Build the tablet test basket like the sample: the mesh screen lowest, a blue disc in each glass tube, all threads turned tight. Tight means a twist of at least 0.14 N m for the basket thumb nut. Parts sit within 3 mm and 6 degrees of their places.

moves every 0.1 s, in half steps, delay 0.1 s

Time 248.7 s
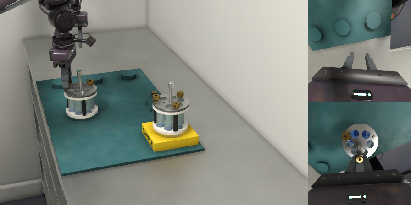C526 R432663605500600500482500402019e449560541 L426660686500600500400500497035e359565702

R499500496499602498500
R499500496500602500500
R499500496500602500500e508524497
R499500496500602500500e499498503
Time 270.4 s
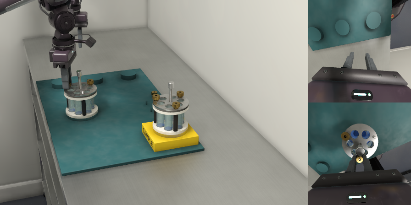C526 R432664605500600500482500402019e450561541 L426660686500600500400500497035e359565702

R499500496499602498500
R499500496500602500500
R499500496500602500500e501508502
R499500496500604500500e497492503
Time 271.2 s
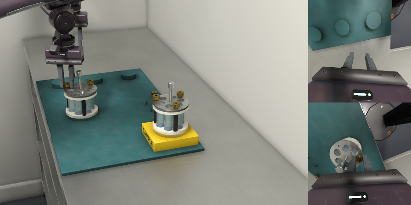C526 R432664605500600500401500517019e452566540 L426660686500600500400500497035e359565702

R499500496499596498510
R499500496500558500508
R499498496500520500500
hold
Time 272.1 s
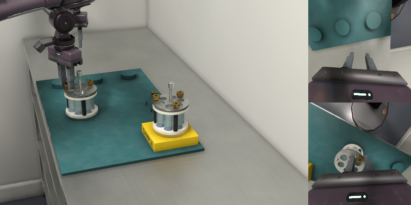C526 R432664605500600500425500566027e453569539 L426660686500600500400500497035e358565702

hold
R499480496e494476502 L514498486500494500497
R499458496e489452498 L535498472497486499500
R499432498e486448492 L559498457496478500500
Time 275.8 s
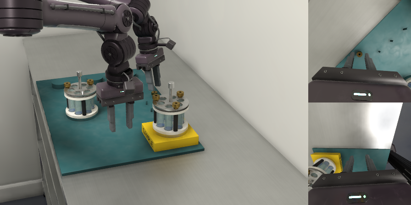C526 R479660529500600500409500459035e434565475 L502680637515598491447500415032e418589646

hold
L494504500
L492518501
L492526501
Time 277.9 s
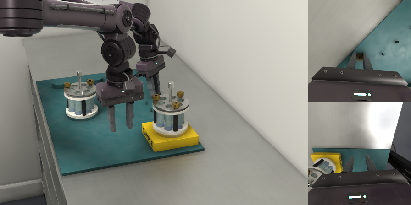C526 R479660529500600500409500459035e434565475 L503686636515598491447500415019e418594642

L479436495498496501500
L469416486498492501500
L454414474500486500500
R496498501 L439422461500482500500
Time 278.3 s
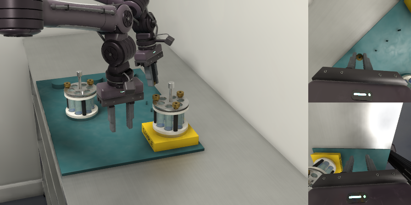C526 R479660529500600500409500459035e434565475 L499671634516598491451500413019e415581656

L428436450500478500500
L424450443501474502500
L420464440499472503500e487472517
L418472439498472501500e490464508
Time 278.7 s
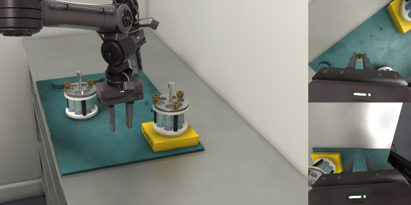C526 R479660529500600500409500459035e434565475 L484658622517598495468501405019e410574666

L415480438500472500500e493462498
L413486438501470502500e500468487
L413492436499470503500e504470477
L415494438498470501500e504464471
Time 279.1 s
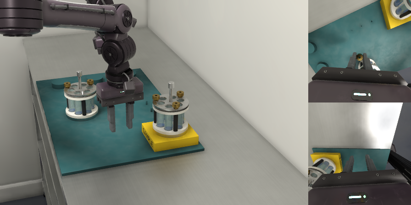C526 R479660529500600500409500459035e434565475 L466654608518598498489500401019e409566665

L416498439500472500500e506468466
L422500444500472500500e508470459
L442510458498478501500e510486464
L462520473499486503500
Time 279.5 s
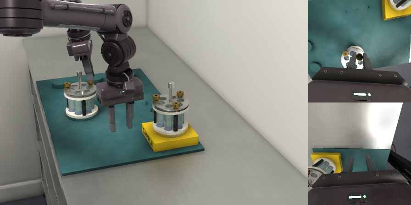C526 R479660529500600500409500459035e434565475 L451654596518598502508500400019e410560659

L479524489
L493520498
L497510503
hold
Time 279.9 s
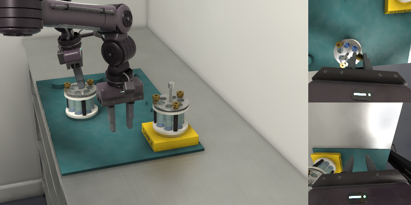C526 R480660529500600500409500459035e435565476 L446659593517599502514500401019e412562655

hold
L497498499
hold
L503504501
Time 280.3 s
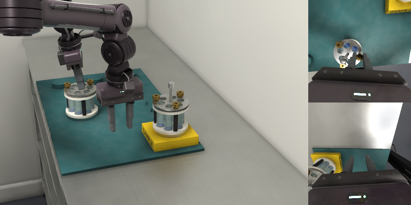C526 R479660529500600500409500459035e434565475 L446659593517599502514500401019e412562655

L504508500
L500508500
L498508501499500498500
L498512501
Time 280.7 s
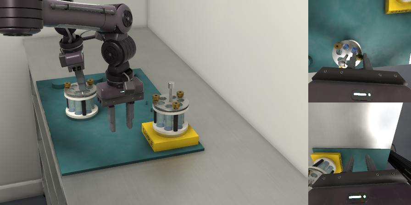C526 R479660529500600500409500459035e434565476 L447660592517599502514500401019e413563655

L496512501
L496508501
hold
hold
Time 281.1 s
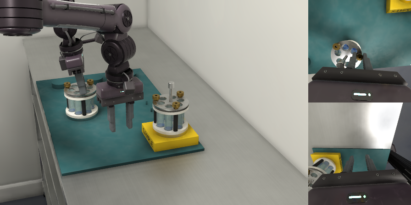C526 R479660529500600500409500459035e434565475 L447663592517598502514500401019e413564655

hold
hold
L500500500
L503500501
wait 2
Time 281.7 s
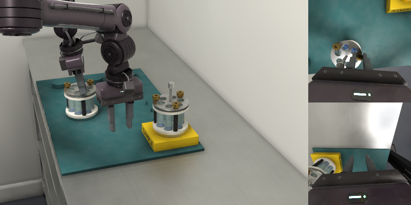C526 R479660529500600500409500459035e434565476 L447663592517598502514500401019e413564655

L503500501500500500510
L501500502500500500508
L501500502
hold
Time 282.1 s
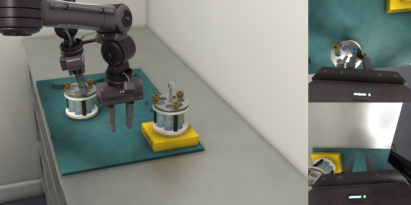C526 R479660529500600500409500459035e434565476 L447663592517599502514500401019e413564655

hold
hold
hold
L494498500500500504500
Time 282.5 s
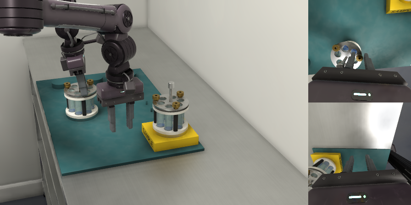C526 R480660529500600500409500459035e434565476 L448663592517599502514500401027e413564655

L494498500498500511500
L494498500497500516500
L494498502497500520500
L494498502498500518500
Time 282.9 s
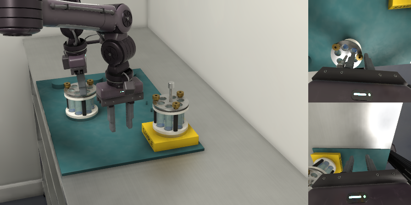C526 R479660529500600500409500459035e434565475 L447663592505600500514500401027e414566654

L494498502500500511500
L494498500500500504500
hold
hold
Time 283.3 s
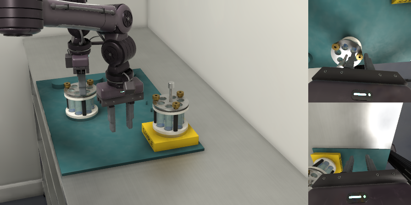C526 R479660529500600500409500459035e434565475 L446663592500600500514500401027e414566653

hold
R498498501500458500500 L499500503500454500500
R498498501500414500500 L499500503500408500500e502508499
R496498501500400500500e503504503 L498500501500392500500e501502497
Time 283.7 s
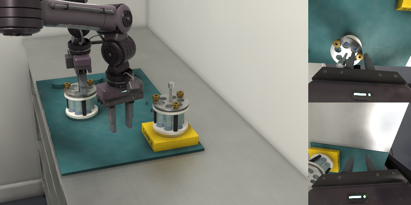C526 R479660529500600500426500433035e434565476 L446663592500600500547500411027e414567654

R496498501500402500500 L498498501500394500500e500496496
R496498501500400500500 L496498500500392500500e501502497
R498496501499400498500e503500503 L496498500500392500500e500498496
R496498501500400500500 L496500501500392500500e502504499
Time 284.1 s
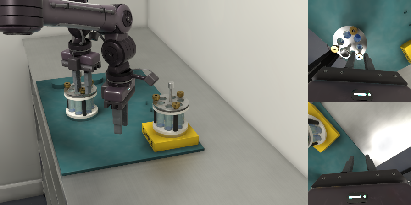C526 R479660529500600500483500401035e434565476 L446663592500600500593500464027e414567654

R496500501500400500500 L498498501500392500500e502502495
R499498503502400499500 L498498501500392500500e502506499
R498498501500400500500e504508500 L498498501500392500500e500498496
R496496501500400500500 L496500501500392500500e501502497
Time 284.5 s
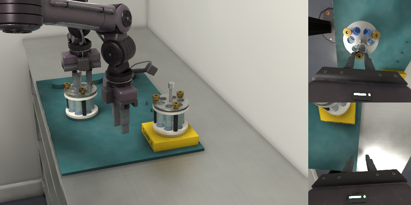C526 R479660529500600500555500417035e434564476 L446663592500600500590500543027e414567654

R496498500500400500500 L498498501500392500500e501502497
R498498501500400500500 L498498501500392500500e502506499
R495500504502406499500e506508504 L497498503500398500473
R487512522510442498500 L497500503500436500500
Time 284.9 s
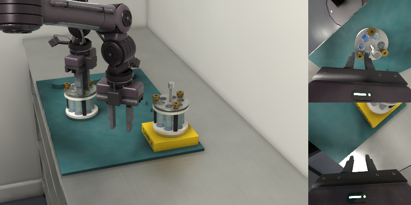C526 R479660529500600501599500485035e434565476 L446663592500600500522500598027e415569654

R477524536516480498500e495538481
R482518526512498498500e498532488
R492506507
R497498503502500499500
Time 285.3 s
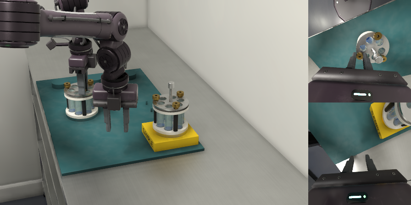C526 R477664534501600508600500494035e433570473 L447663592500600500512500599019e415569654

hold
hold
hold
R486512525511500500500e500522494 L496498500500544500500
R473528548523500498500e492538484 L496498500500588500500
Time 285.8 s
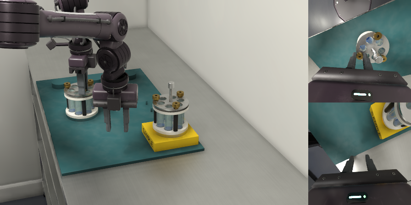C526 R477664534501600509600500494035e433570472 L447663592500600500513500599019e415569654

R466534553529500498500e483534478 L496498501500604500500
R465528556529500498500 L496498501500606500500
R466526559529500498500 L496500501499606498500e496470482
R465526560531500497540 L497500503500606500500
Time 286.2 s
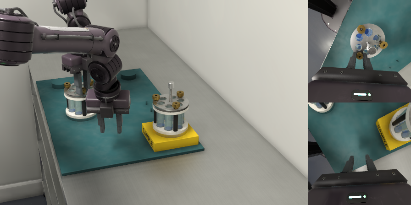C526 R470671546502595530600500494035e429579467 L446663592500600500582500558019e414562651

R464524558533500498540 L497500503500606500500
R464522558533500498540 L499500503500606500500e494472483
R464518558533500496540 L499500503500606500500
R463514556533500496540 L499500503500606500500
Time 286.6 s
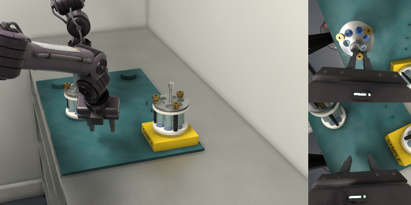C526 R463676557503587550600500494055e427583465 L446663592500600500600500491019e413557649

R464510554533500498540 L501500502500606500500e492468473
R463508550533500498500 L501500502500606500500
R463506545533500498500e492528496 L501500502499606498500
R465504543533500498500e493536498 L501500502499606498500
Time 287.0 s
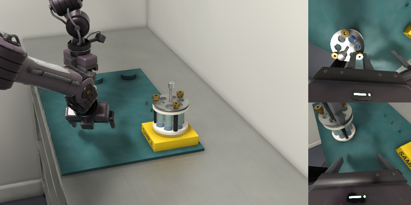C526 R456679569504572569600500494110e425587464 L446663592500600500562500422019e411550644

R465502538531500497500e498528501 L503500501500604500500
R464498537529500498500e507522508 L503500501499606498500e495486481
R468496533529500498500 L503500501499606498500e500498494
R468496529529500498500 L502500499499606498500e501502497
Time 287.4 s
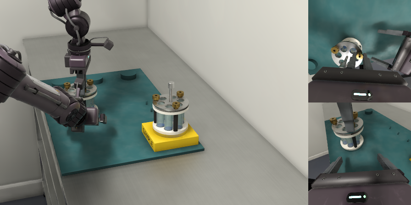C526 R448679578505554584600500494110e425593464 L446663592500600500487500401019e408545639

R470496524527500498500 L502500499499606498500e502504499
R473494519523500498500 L502500499499606498500e505508502
R483496511513500500500 L501500497497606499500e502502499
L499500498498606501500e500500496
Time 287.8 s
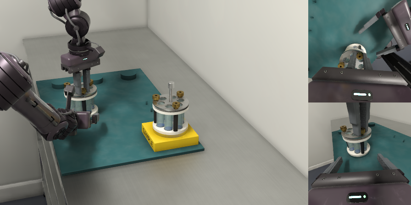C526 R442678583505535594600500494110e426599466 L446663592500600500414500449019e408545639

L499500498500606500500e503506501
R498498501 L499500498498606501500e504508505
L499500496498606501500e501500497
L497500497500606500500e503502497
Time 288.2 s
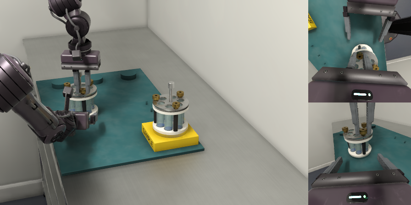C526 R442678583505534594600500494110e426599466 L446663593500600500401500516019e408545639

L497500497500606500500
L497500497498598501510
L495500498498562501508
L496500500500522500500
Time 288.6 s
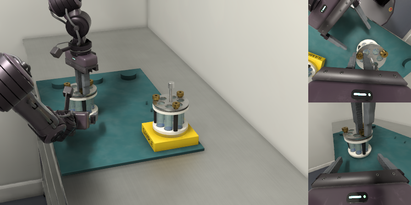C526 R442678583505534594600500494110e426599466 L447663592500600500442500581019e407543636

hold
L498498501
hold
hold
